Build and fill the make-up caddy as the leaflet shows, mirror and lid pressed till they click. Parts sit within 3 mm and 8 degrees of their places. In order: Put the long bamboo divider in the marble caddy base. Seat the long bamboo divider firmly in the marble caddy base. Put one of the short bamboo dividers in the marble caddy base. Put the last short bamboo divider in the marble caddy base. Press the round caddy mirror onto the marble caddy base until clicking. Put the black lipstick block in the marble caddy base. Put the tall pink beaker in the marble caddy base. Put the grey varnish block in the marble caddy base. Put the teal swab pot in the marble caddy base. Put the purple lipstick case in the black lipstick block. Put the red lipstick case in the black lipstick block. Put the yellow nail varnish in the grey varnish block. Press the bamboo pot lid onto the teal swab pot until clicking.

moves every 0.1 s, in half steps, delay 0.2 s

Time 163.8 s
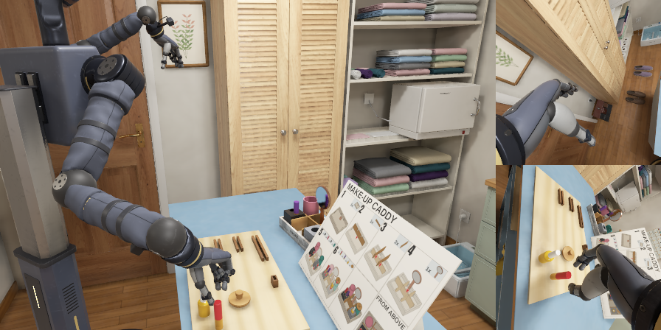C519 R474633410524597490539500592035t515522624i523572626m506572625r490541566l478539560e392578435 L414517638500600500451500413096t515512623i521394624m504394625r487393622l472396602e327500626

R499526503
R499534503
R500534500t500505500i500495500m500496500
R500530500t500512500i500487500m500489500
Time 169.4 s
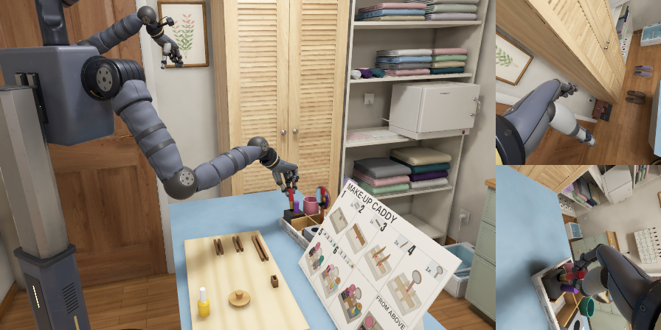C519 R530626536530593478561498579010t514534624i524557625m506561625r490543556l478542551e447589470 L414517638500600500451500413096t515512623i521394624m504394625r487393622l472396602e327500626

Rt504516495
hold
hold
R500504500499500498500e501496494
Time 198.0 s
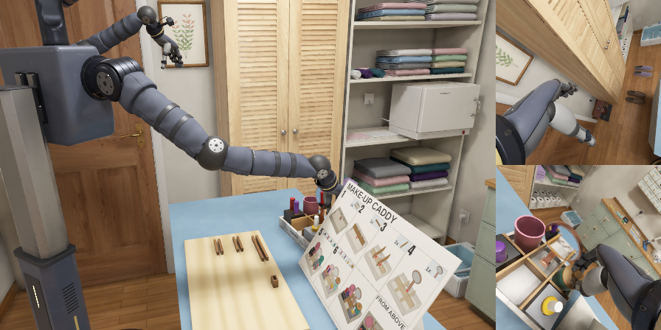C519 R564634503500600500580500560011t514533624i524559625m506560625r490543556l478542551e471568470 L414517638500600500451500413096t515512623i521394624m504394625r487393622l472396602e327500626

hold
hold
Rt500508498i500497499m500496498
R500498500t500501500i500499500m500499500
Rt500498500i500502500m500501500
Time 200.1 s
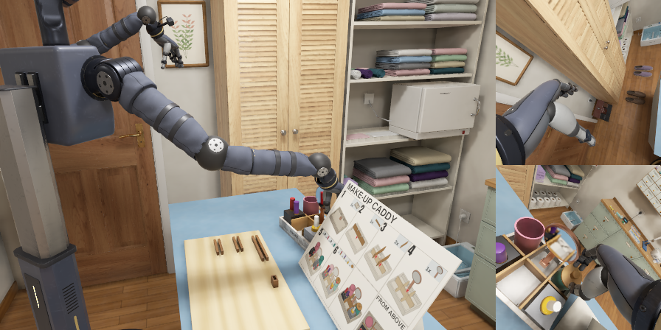C519 R564632503500600500580500560033t515523624i524571625m506571625r490540566l478539559e470568469 L414517638500600500451500413096t515512623i521394624m504394625r487393622l472396602e327500626

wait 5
R500476500
R497452499
R482424495
R460406492e474486429
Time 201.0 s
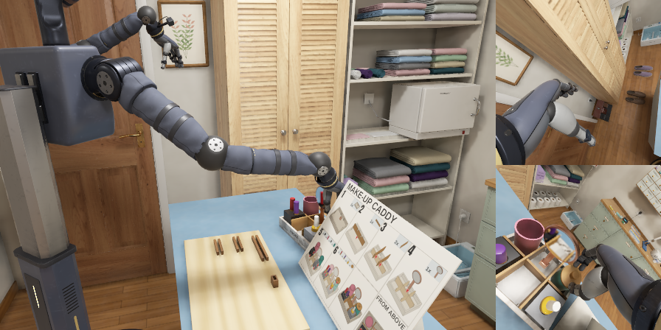C519 R564630503500600500580500560033t515523624i524571625m506571625r490540566l478539559e470567468 L414517638500600500451500413096t515512623i521394624m504394625r487393622l472396602e327500626

R428408491e453496418
R400422492t500495500i500505500m500505500e435516427
R391442500t500486500i500513500m500513500e426550464
R397458508t500479500i500521500m500521500e427576508
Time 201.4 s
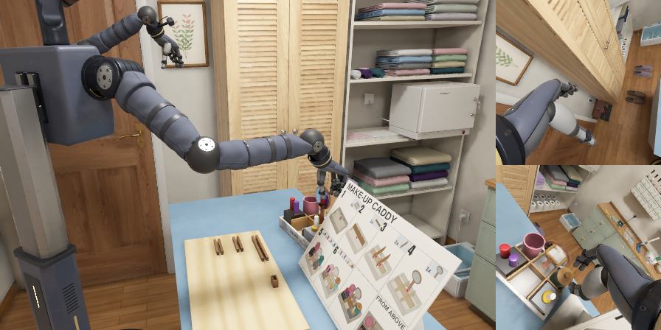C519 R555612502501600500580499560033t515523624i524571625m506571625r490540566l478539559e465565453 L414517638500600500451500413096t515512623i521394624m504394625r487393622l472396602e327500626

R422476511t500474500i500525500m500525500e443568526
R449488513t500476499i500523499m500524500e467542526
R476496508e485520514
Re497506507
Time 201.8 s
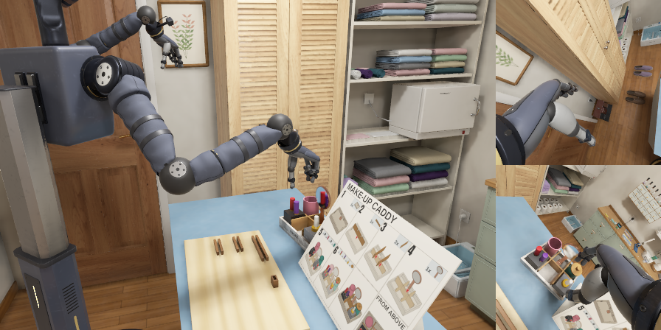C519 R533602503501600500580499560082t515499625i524595625m506595626r490540566l478539559e448580452 L413517638500600500451500413096t515512623i521394624m504394625r487393622l472396602e327500626

R499500498
hold
hold
hold
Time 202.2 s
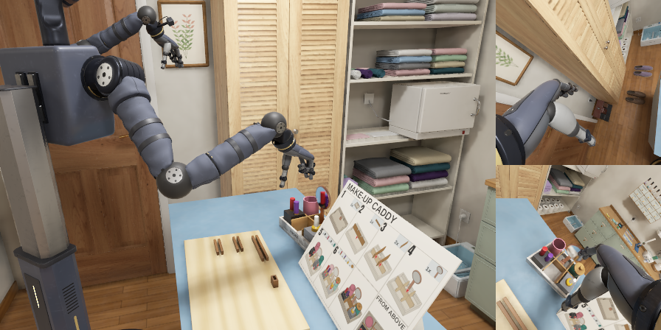C519 R531602503500600500580500560096t515488623i524606624m506607626r490540566l478539559e447580453 L414517637500600500451500413096t515512623i521394624m504394625r487393622l472396602e327500626

hold
hold
hold
hold
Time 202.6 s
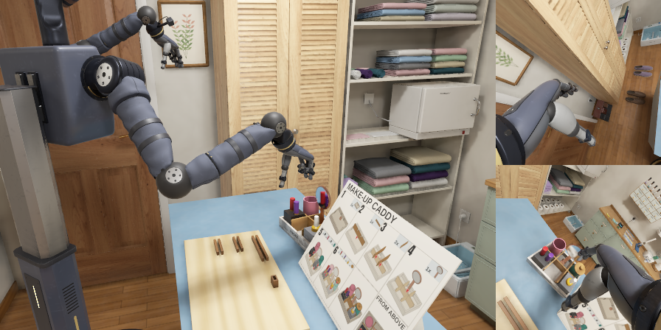C519 R531602503500600500580500560096t515488623i524606624m506607626r490540566l478539559e447580453 L414517638500600500451500413096t515512623i521394624m504394625r487393622l472396602e327500626

hold
hold
hold
hold
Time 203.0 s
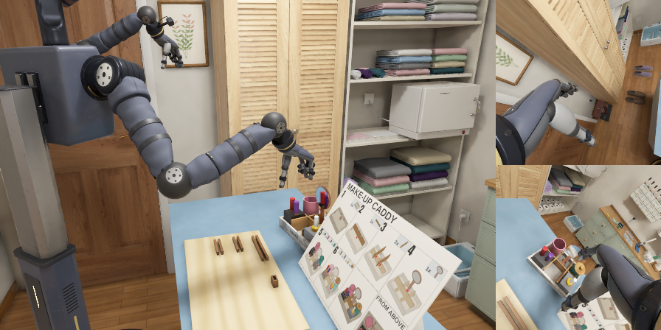C519 R531602503500600500580500560096t515488623i524606624m506607626r490540566l478539559e447580453 L414517638500600500451500413096t515512623i521394624m504394625r487393622l472396602e327500626

hold
hold
hold
hold
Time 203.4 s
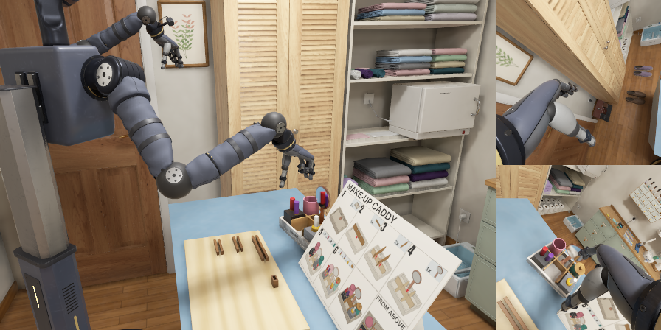C519 R531602503500600500580500560096t515488623i524606624m506607626r490540566l478539559e447580453 L414517638500600500451500413096t515512623i521394624m504394625r487393622l472396602e327500626

hold
hold
hold
hold
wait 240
done
